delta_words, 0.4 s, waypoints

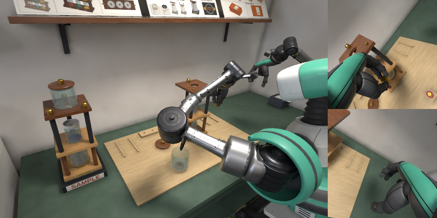R 496 309 923, 0 100 0, -38 0 92, 64, tips 15 7 125, 24 86 125, 7 87 125, -10 40 66, -22 39 59. L 270 378 805, -1 100 6, 14 6 -99, 11, tips 14 -35 123, 24 -60 125, 6 -61 125, -10 -42 56, -22 -42 51. Base. Camera 660, 1 46 89, 100 -2 0

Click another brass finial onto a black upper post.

R right 0 close 1t500500500i500500500m500500500r500500500l500500499 L left 76 up 66 away 35 cw 1 close 11t502477490i497513495m500512495r500501501l500500500 B500500500
